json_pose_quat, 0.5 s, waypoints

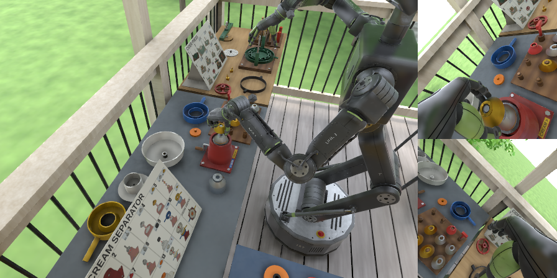R 478 -177 391, -1 0 -100, 96 26 -1, 96, tips 15 -12 123, 21 106 124, 4 106 125, -13 107 122, -28 104 102. L 526 248 193, 0 -1 -100, -91 43 -1, 55, tips 15 -11 125, 24 -82 126, 6 -80 125, -10 -41 65, -22 -39 58. Base. Camera 248 1006 964, 28 -64 -72, -92 -39 -1
{"right": {"position": [0.478, -0.177, 0.391], "rotation": [0.005, -0.607, -0.794, 0.002], "gripper": 0.096, "thumb": [0.015, -0.012, 0.123], "index": [0.021, 0.106, 0.124], "middle": [0.004, 0.106, 0.125], "ring": [-0.013, 0.107, 0.122], "little": [-0.028, 0.104, 0.102]}, "left": {"position": [0.526, 0.248, 0.193], "rotation": [0.002, 0.536, -0.844, 0.006], "gripper": 0.055, "thumb": [0.015, -0.011, 0.125], "index": [0.024, -0.082, 0.126], "middle": [0.006, -0.080, 0.125], "ring": [-0.010, -0.041, 0.065], "little": [-0.022, -0.039, 0.058]}, "base": [0.000, 0.000, 0.000]}

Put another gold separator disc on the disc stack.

{"left": {"position": [0.526, 0.248, 0.161], "gripper": 0.053, "thumb": [0.015, -0.013, 0.125], "index": [0.023, -0.081, 0.126], "ring": [-0.010, -0.040, 0.065], "little": [-0.021, -0.039, 0.058]}}
